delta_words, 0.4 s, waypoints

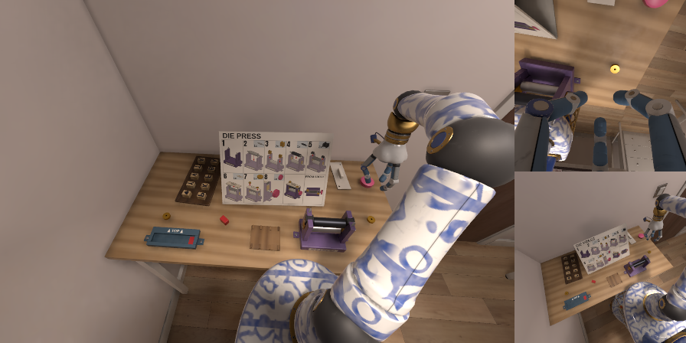R 402 542 416, -1 96 -28, 92 -10 -38, 40, tips 0 -28 147, 25 14 147, -24 14 147. Base. Camera 744, 0 76 65, 100 0 0

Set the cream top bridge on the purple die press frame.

R left 1 tipaway 0 open 1t500499500i500500500m500499499 B504484500
